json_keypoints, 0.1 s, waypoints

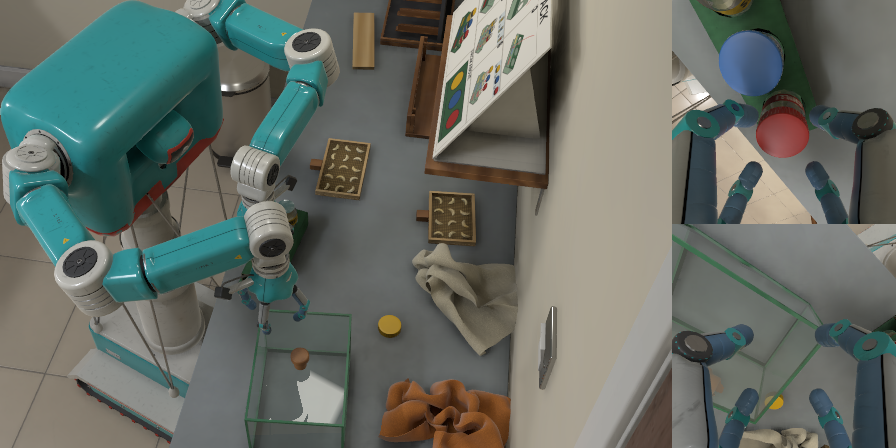R 547 -243 194, -1 0 -100, -25 97 0, 66, tips 0 -39 123, 40 0 123, 0 40 123, -40 0 123. L 405 -78 109, -1 0 -100, 82 57 -1, 56, tips 0 35 123, 35 0 123, 0 -35 123, -35 0 123. Base. Camera 1062 -912 1419, -33 56 -76, 86 51 0
{"right": {"points": [547.6, -242.2, 314.5, 557.5, -284.3, 194.6, 536.2, -201.1, 194.3], "thumb": [0.0, -39.5, 123.3], "index": [39.8, 0.0, 122.9], "middle": [0.0, 39.7, 122.7], "ring": [-40.0, 0.0, 123.4]}, "left": {"points": [405.7, -77.7, 229.4, 436.1, -56.0, 109.2, 373.4, -99.6, 109.7], "thumb": [0.0, 34.8, 122.6], "index": [34.7, 0.0, 122.7], "middle": [0.0, -34.9, 122.7], "ring": [-35.0, 0.0, 122.9]}, "base": [0.0, 0.0, 0.000]}

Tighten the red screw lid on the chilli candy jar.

{"right": {"points": [546.9, -241.8, 314.0, 556.6, -283.8, 194.1, 535.7, -200.5, 194.0], "thumb": [0.0, -39.5, 123.4], "index": [40.1, 0.0, 122.9], "middle": [0.0, 39.9, 122.7], "ring": [-39.9, 0.0, 123.5]}, "left": {"points": [406.3, -78.5, 226.5, 429.2, -49.1, 106.4, 381.1, -107.0, 106.6], "thumb": [0.0, 34.2, 122.6], "index": [34.8, 0.0, 122.6], "middle": [0.0, -35.0, 122.6], "ring": [-35.1, 0.0, 122.9]}, "base": [-0.1, 0.1, -0.001]}
